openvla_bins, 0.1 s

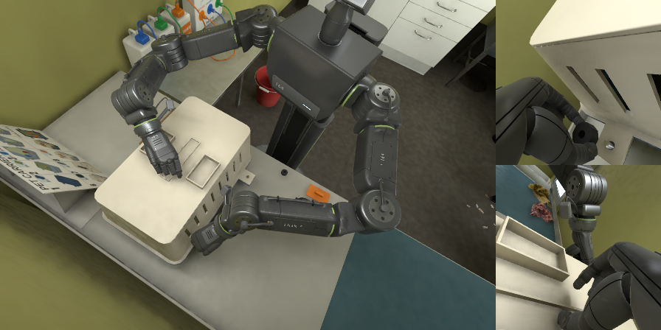R -194 14 647, 5 66 75, 58 59 -56, 17, tips 13 19 104, 13 61 105, 5 36 63, -8 34 56, -18 33 50. L -120 208 671, -14 44 88, 86 -38 33, 12, tips 12 -22 104, 13 -55 105, 6 -38 52, -8 -35 47, -18 -35 43. Base. Camera 903, 12 -44 -89

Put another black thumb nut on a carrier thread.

128 128 129 128 128 128 55 128 128 128 128 128 128 128 128 128 128 128 128 128 128 128 128 128 128 128 128 128 0 128 128 128 128 128 128 128 128 128 128 128 128 128 128 128 128 128 128
